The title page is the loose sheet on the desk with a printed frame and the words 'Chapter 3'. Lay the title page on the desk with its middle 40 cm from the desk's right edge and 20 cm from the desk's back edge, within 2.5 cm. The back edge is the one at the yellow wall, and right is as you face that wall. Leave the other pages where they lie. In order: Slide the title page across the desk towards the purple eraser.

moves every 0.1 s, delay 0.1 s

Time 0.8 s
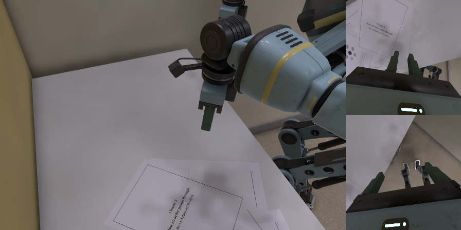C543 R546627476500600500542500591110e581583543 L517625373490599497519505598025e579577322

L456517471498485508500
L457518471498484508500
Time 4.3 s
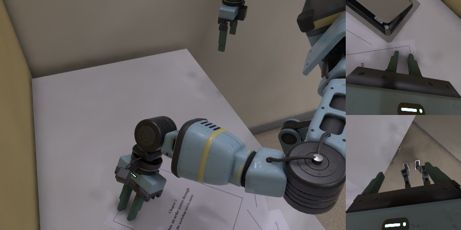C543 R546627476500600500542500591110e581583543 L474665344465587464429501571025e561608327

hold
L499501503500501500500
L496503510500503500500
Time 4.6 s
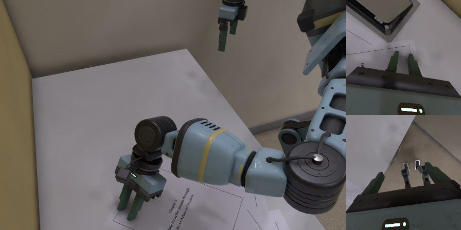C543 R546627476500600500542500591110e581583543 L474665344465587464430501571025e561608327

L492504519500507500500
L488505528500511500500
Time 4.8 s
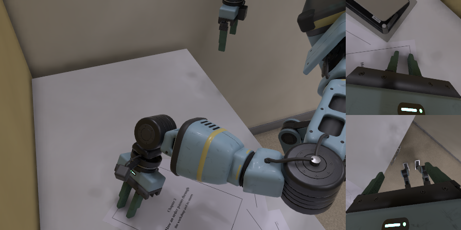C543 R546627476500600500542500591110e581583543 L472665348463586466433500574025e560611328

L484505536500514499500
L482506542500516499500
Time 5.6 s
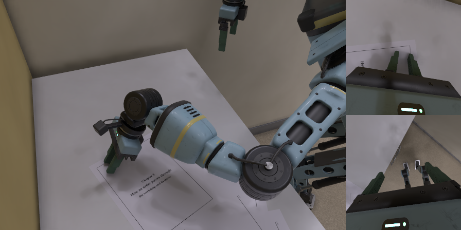C543 R546627476500600500542500591110e581583543 L456664383451586486473500596025e546628346

L480506545500517499500
L480506545500517499500
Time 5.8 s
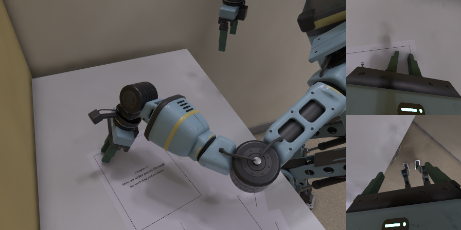C543 R546627476500600500542500591110e581583543 L452664392450586492485500599025e542630352

L481506545500517499500
L481506546500518499500
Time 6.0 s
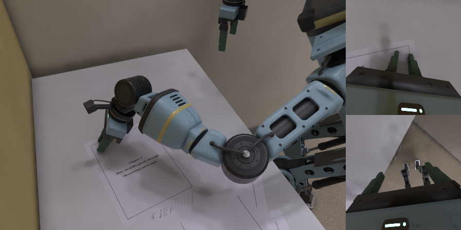C543 R546627476500600500542500591110e581583543 L448664402449586498497500600025e538631358

L481506546500518499500
L481506545500517499500
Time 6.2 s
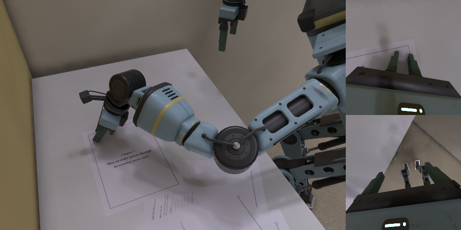C543 R546627476500600500542500591110e581583543 L444664411450586505510500599025e534631365

L483506542500515499500
L485506537500514499500
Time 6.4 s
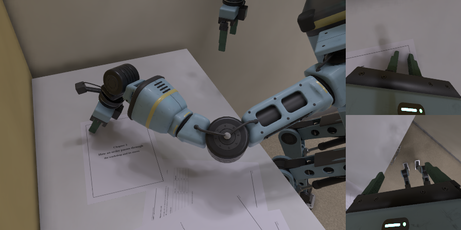C543 R546627476500600500542500591110e581583543 L440664420451586511521500598025e531630372

L488506529500511500500
L492506520500508500500
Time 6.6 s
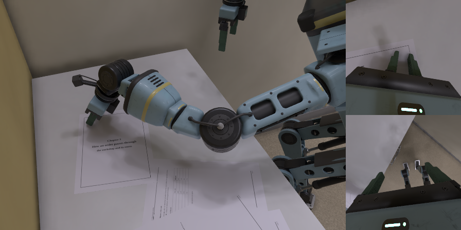C543 R546627476500600500542500591110e581583543 L437663428452586516531500595025e529629378

L495506511
L498506505499502499500
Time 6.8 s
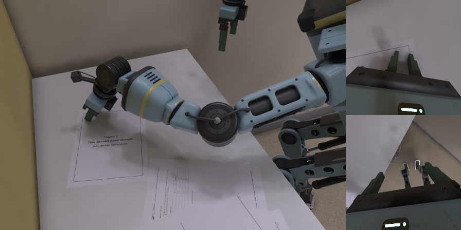C543 R546627476500600500542500591110e581583543 L436663430452586517533500594025e528628380

hold
hold
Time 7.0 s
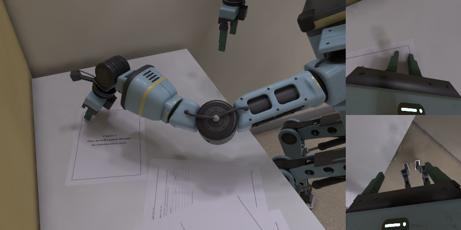C543 R546627476500600500542500591110e581583543 L436663430452586517534500594025e528628381

hold
L500494500
L501485499500500500540
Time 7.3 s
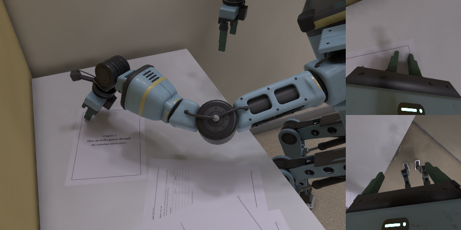C543 R546627476500600500542500591110e581584543 L436663430453587516534501594025e528628381

L505470498500500500540
L512459498500500500540
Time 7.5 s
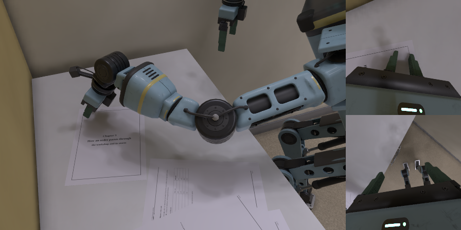C543 R546627476500600500542500591110e581584543 L437657430453587516534501594044e527626379

L520454497500500500540
L527456495500500500540
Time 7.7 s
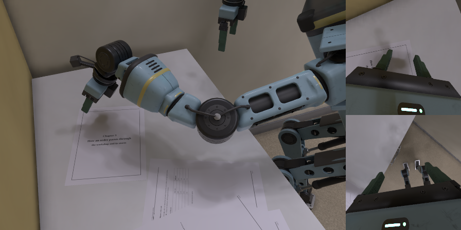C543 R546627476500600500542500591110e581583543 L441647429452586516534501594072e527623376

L531462494500500499538
L530470494e505496483
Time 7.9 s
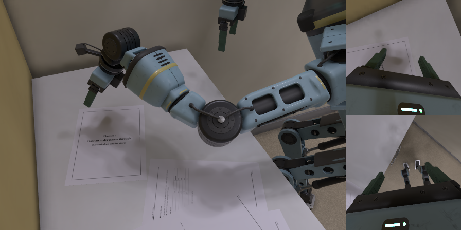C543 R546627476500600500542500591110e581583543 L448639428452586516534501594101e528621371

L524479496
L516489497500500500500
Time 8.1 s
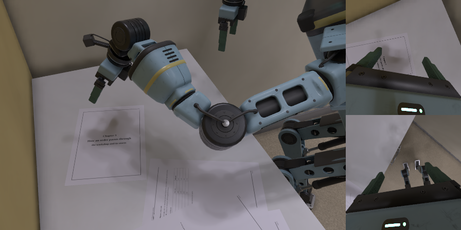C543 R546627476500600500542500591110e581583543 L454633427453586516534501594110e529620368

L508496498
hold
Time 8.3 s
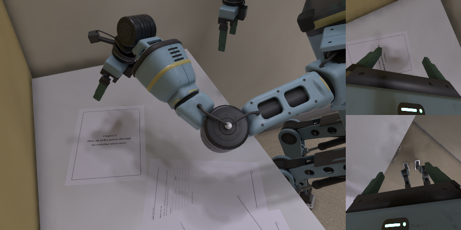C543 R546627476500600500542500591110e581583543 L456632426452586516534501594110e530620367

hold
hold
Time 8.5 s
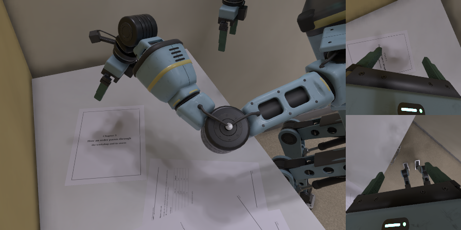C543 R546627476500600500542500591110e581583543 L456632426452586516534501594110e530620367

hold
hold
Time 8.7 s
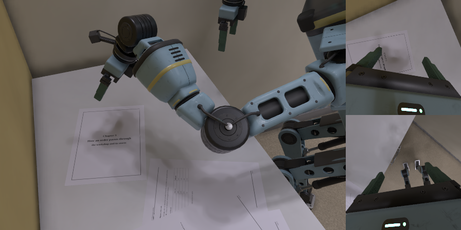C543 R546627476500600500542500591110e581583543 L456632426452586516534501594110e530620367

hold
hold
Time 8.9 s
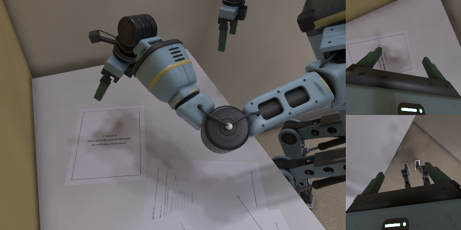C543 R546627476500600500542500591110e581583543 L456632426453586516534501594110e530620367

hold
hold
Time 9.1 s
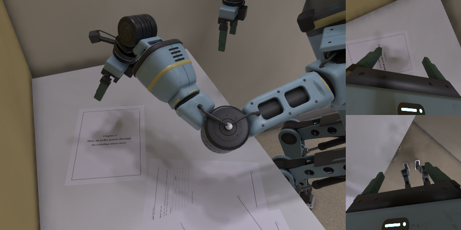C543 R546627476500600500542500591110e581583543 L456632426453586516534501594110e530620367

done
